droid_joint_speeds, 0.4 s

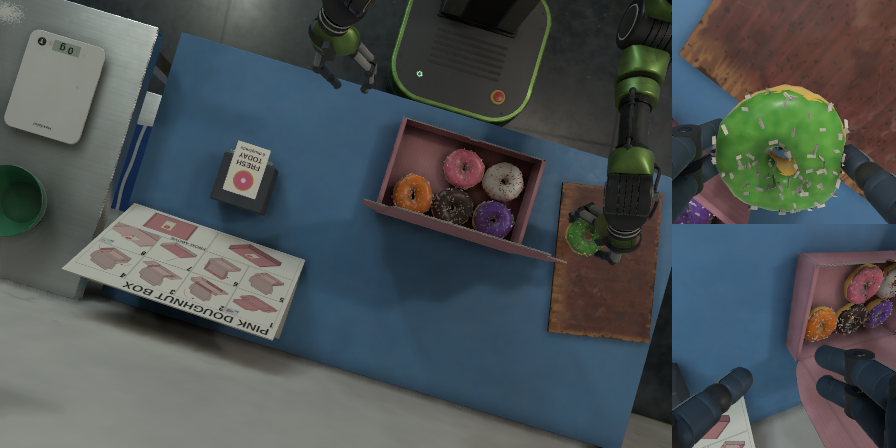R joints 21 -4 135 -7 -103 -111, 455 -302 232, 38 40 -83, -17 92 36, 43, tips 0 -30 145, 12 29 147, -12 29 146. L joints 2 12 96 -26 -77 -136, 592 279 109, 4 -3 -100, 69 72 1, 74, tips 0 45 146, 12 -45 147, -12 -45 147. Torso joints 679. Base. Camera 768 -239 1377, -3 -1 -100, -29 96 0

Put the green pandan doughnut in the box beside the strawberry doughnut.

[0.00, 0.00, 0.00, 0.00, 0.00, 0.00, 0.66, 0.000, 0.000, 0.000, 0.000, 0.000, 0.000, 0.000, 0.000, 0.000, -0.63, -0.04, 0.06, -0.27, -0.32, 0.51, 0.44, 0.000, 0.000, 0.000, 0.000, 0.000, 0.000, 0.000, 0.000, 0.000, 0.000, 0.000, 0.000, 0.000]
